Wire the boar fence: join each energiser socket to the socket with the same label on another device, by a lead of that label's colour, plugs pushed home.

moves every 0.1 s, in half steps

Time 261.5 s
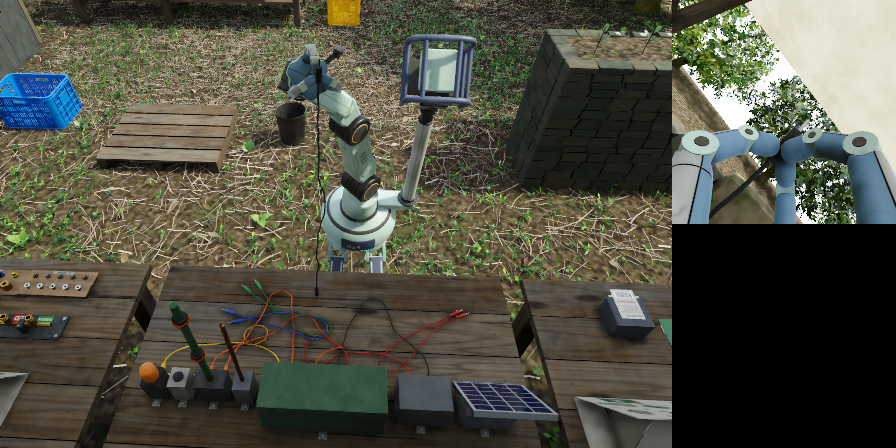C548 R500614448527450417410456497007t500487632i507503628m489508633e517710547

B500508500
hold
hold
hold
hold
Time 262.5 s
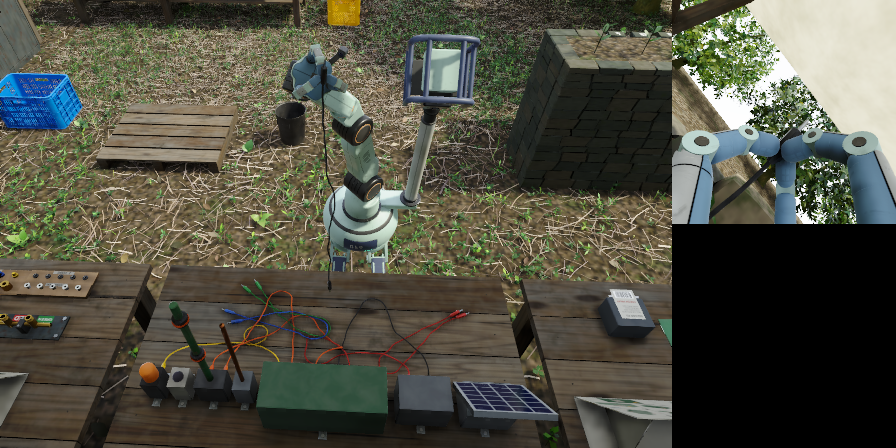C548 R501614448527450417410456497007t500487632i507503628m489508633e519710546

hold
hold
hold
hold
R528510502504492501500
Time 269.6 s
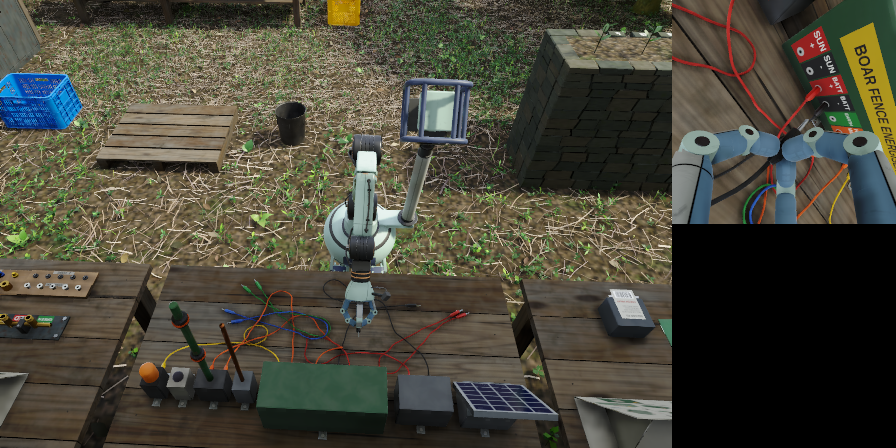C548 R526816426497577436412468465007t500487632i507503629m489508633e532737548

R500520503e502528507
hold
hold
hold
hold
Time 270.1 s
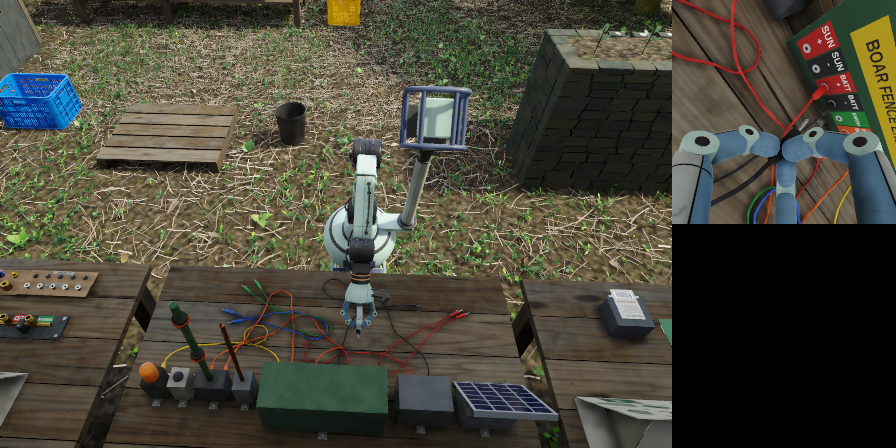C548 R526818427498577436412468465007t500487632i507503629m489508633e532741549

R502512489500500503500
R505522477500502506500
R506524470500502508500
R506522473501502514500
R507522471501502517500
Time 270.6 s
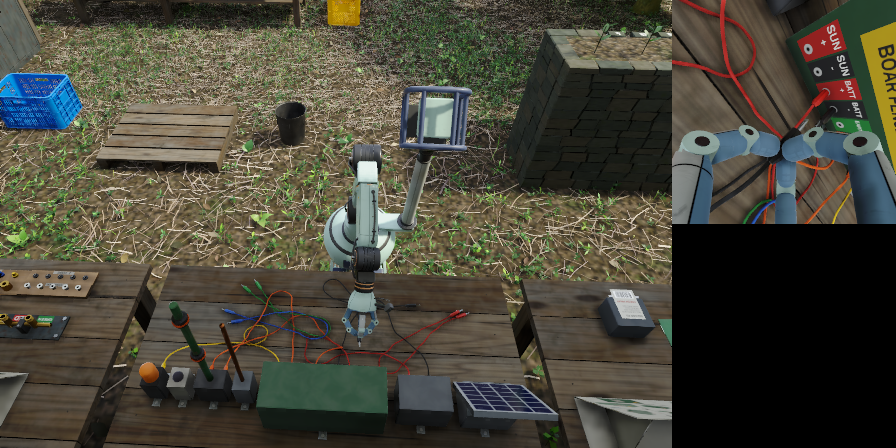C548 R527823421491577436414462466007t500487632i507503629m489508633e532743542

R506520467502502518500
R507522460502502521500
R508524456502502524500
R508526453502504527500
R506526449501504528500
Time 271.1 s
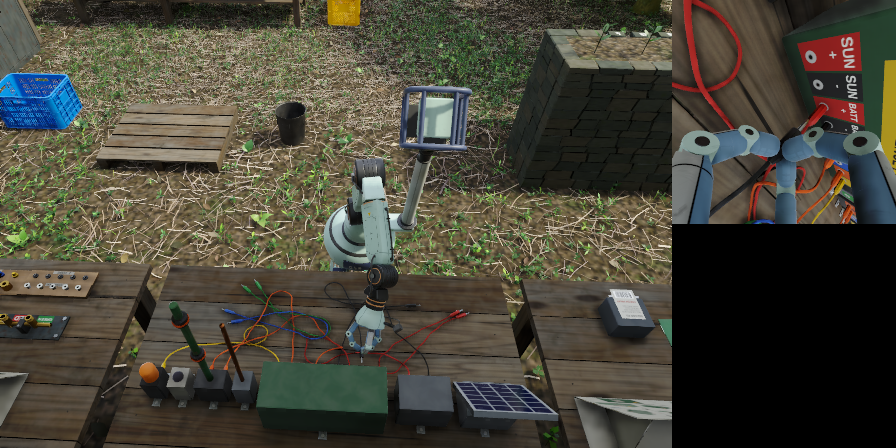C548 R529829411474574438423445467007t500487632i507503629m489508633e534748529

R505528450501502525500
R501528457502502521500i497499499
R499522469502502513500t500505496i499500499
R499514480
R500506492i499500500
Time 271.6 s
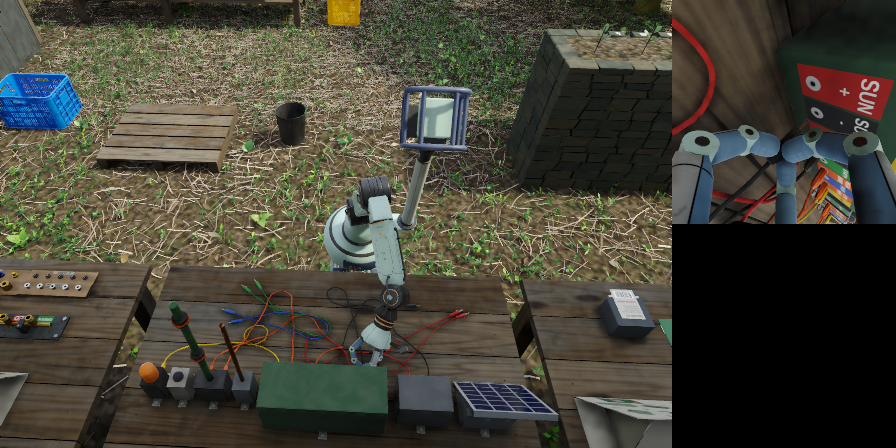C548 R529835400462570440432435468007t500487632i507503628m489509633e537756516

hold
hold
R499492521500500494500
R502484542502498489500
R502476557505498480500
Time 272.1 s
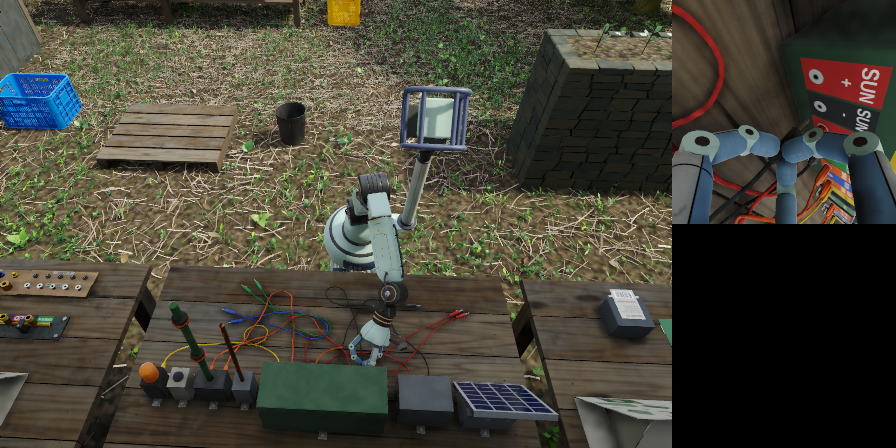C548 R529834405465572440429438467007t500487632i507503628m489509633e536753520

R502476562507498471500i499500500
R501490564509496467500t499506495i498499499m507493494
R501506561509496467500t499507495i497499499
R500524547509496470500i496498499
R500536535507498474500m508492493
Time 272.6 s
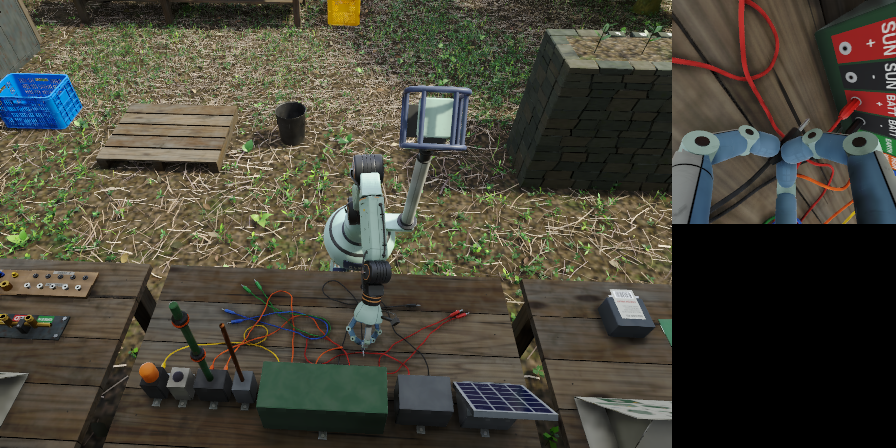C548 R530833421488583445416462461006t500487632i506503627m489509633e532745534

R498540523506498481500t499506495i499500501m507493494
R499536513505498486500t500505496i502501502m505494495
R500532508504500490500i502501503
R500526506t500504497i501501502m504495496
R499514501t500501499i500500501m501498499
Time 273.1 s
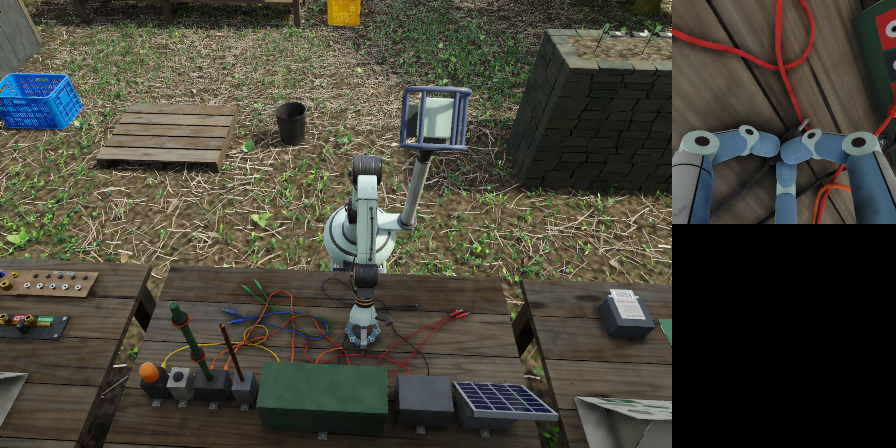C548 R530843425498586448413473459006t500487632i506503627m489509633e531746533

R500506500t500499500i500500499m499501500
Rt500497500i502501500m497502500
Rt500495500i504502500m495503500
Rt500486502i513508504m488505500
R500502500t500484503i513508505m490503500
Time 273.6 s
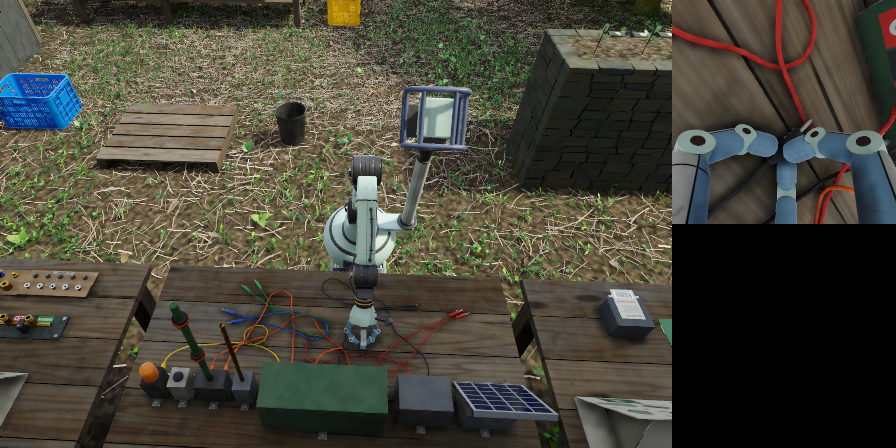C548 R530843425499586448413474459015t500483631i510505628m485511633e531746533

Rt500484502i511507504m492502500
Rt500488501i506504503m495500500
Rm496500500
Rt500495502i502501501m499499500
Rt500499502
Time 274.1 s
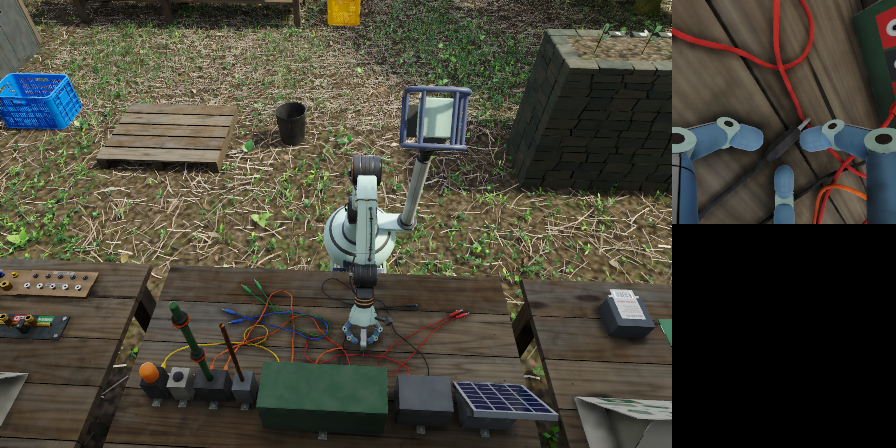C548 R530842425499586448413474459036t500472631i521512632m478513632e531746533

Rt500500502
hold
Rt500502501i499500500
Rt500504500i495498498m504498499
Rt500507498i492495495m508496496
Rt500507498i492495496m508495496
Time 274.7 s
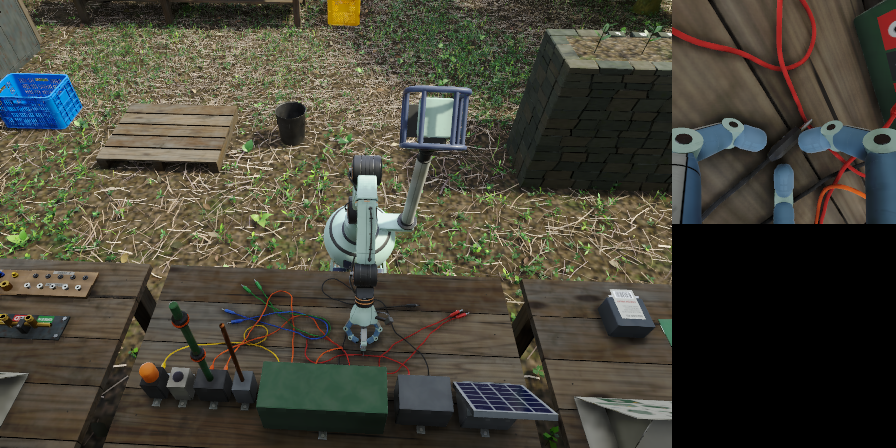C548 R530842425499586449413475459029t500476631i518511631m481511631e531746533

Rt500499502i504502502m498501502
Rt500496503
Rt500494504
Rt500494503m497502501
Rm497502501
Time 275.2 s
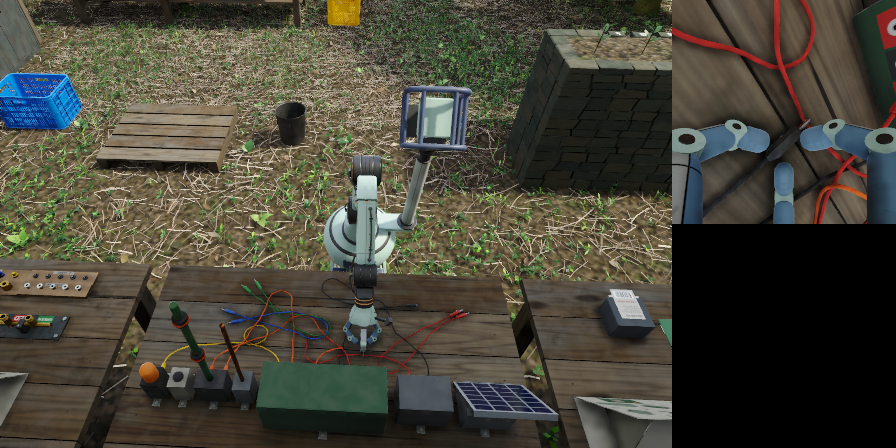C548 R530842425499586448413474459031t500477632i522512633m480512632e531746533

Rt500494503
hold
Rt500494503m498501501
R501506501m498501501
R500500506t500494503
R499492513t500498501m499500500
R497484524t500504499i496498498m505497498
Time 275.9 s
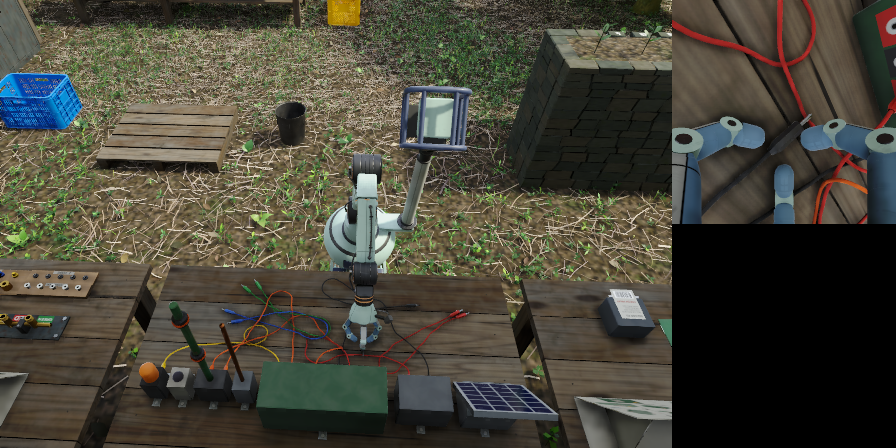C548 R530842426499586449413474459036t500473634i522512633m477513633e531745534

R494478533t500510495i492495495m509495495
R494480533t500511495i489494494m511493494
R494488527t500500499i500500501m500500501
R496494516t500500501i499499501m501499501
Rt500495503i506503504m495503504
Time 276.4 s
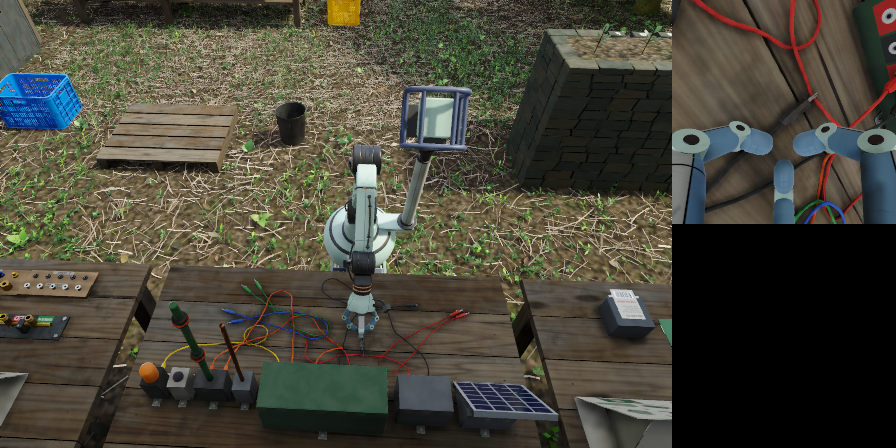C548 R528838433499586448413474459021t500480631i516509630m484509630e532742542

hold
Ri503502502
R500500497t500501501i500500501m499500501
R504500484501498499500t500504499i497499499m503498499
R507502471t500504500i497499500m503499500
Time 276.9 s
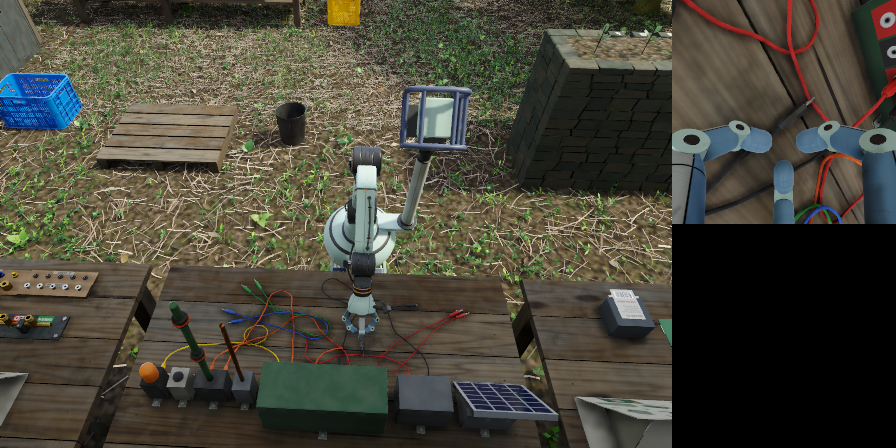C548 R529837431499586449413474458023t500480632i517510632m483510632e532743541

R508508464t500502499i498499499m503499499
R510514463499498499500t500501501i499499501m501500501
R506518473t500501499i498499499m502499499
R502518486t500499500i501500500m499500500
R501518496t500500501i500500501m500500501
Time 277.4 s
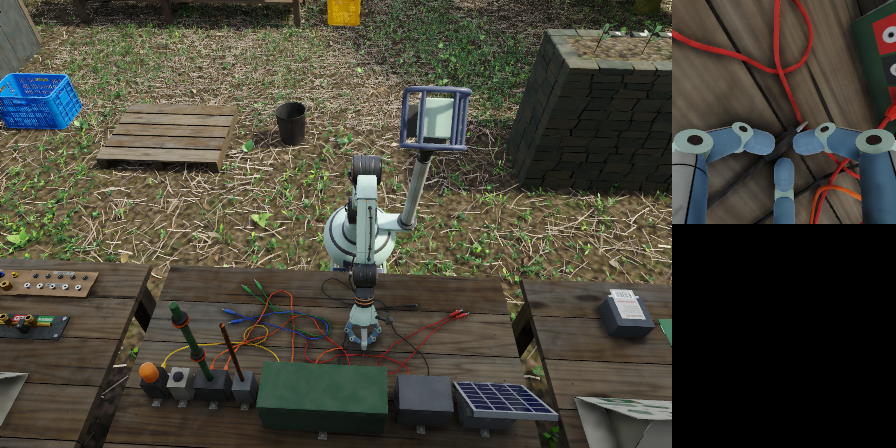C548 R530841424500586449413475457019t500482632i515509632m485509632e531746533

R501516499t500504501i497498501m503498501
R500514500
R500514500t500505500i496498500m504497500
R499516499t500502500m502498500
Rt500501499i496498498m502498498
R499516499t500502498i495497497m504497497
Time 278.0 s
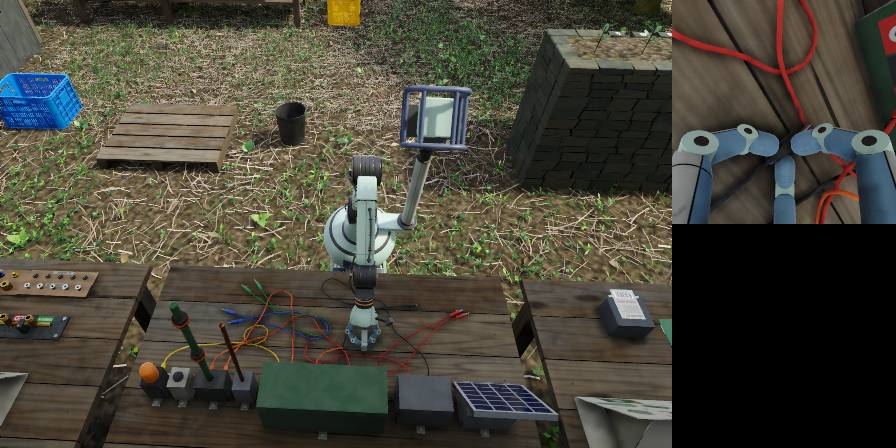C548 R531843424501585448413475457013t500486632i513508632m488508632e531746532

hold
hold
Ri498499500
R499506501
R497498506
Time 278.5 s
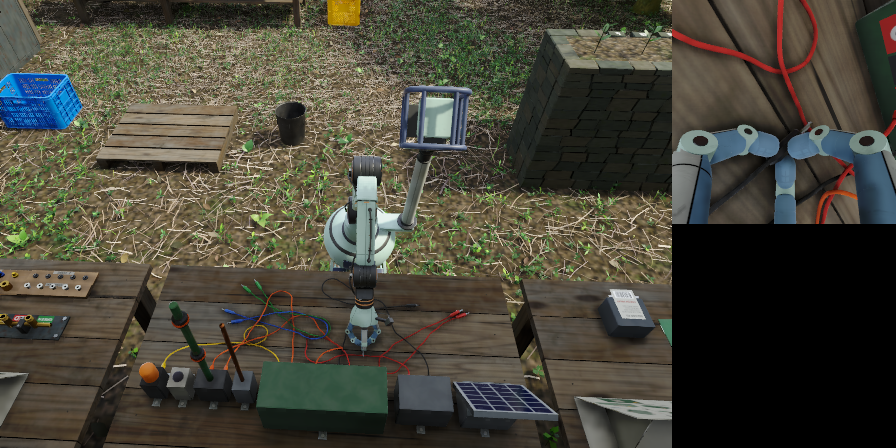C548 R531843424501586449413475457011t500486632i511506630m489508632e531746532

R499494516
R501488525i500500501m503496497
R501476525t500504498i499499500m504495496
R501466520i498499500m505494496
R500460511
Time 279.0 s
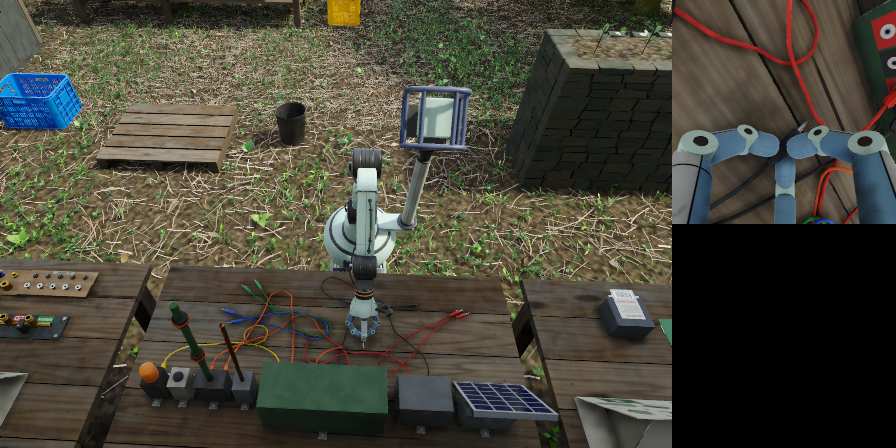C548 R530837430500586448413474457010t500486632i510506631m489508632e532744539

R502458504
R501474501
Ri500500501
hold
hold
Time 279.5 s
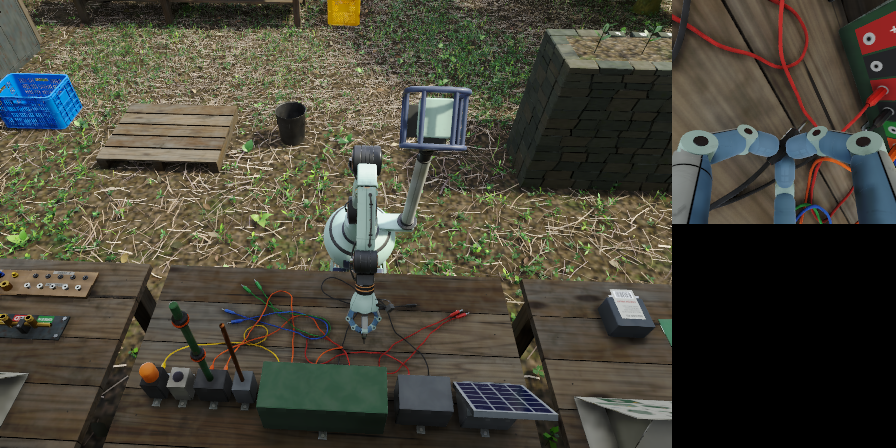C548 R531832430500586448413475457010t500486632i510505631m489507632e532743542

R498484490499500504500t500505497i499499500m506493494
R499472477498500511500t500506496
R499474466496500519500m506492494
R498484455494500524500
R498498441491500530500
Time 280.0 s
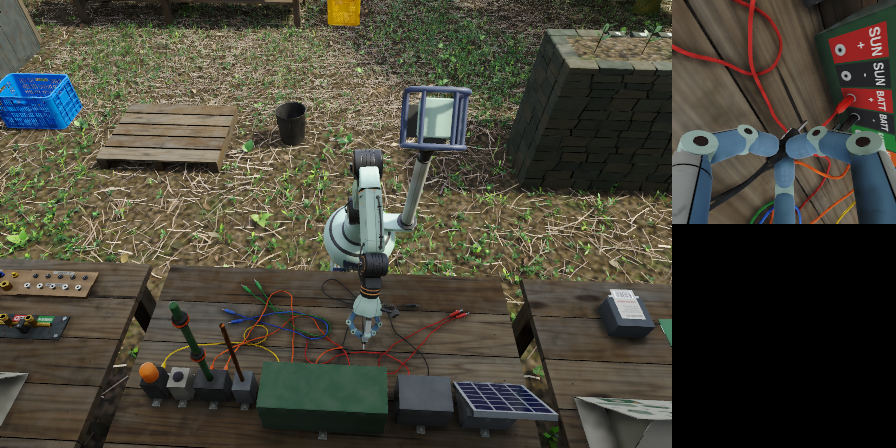C548 R530827422487583445418460458009t500486632i509505631m489507632e532744538

R497508429490500532500m507492493
R497518429490498529500t500507495i498498499m508491492
R497524435491498527500t500508495i497498499
R498526446492500523500t500508494m509490491
R498524455494500519500
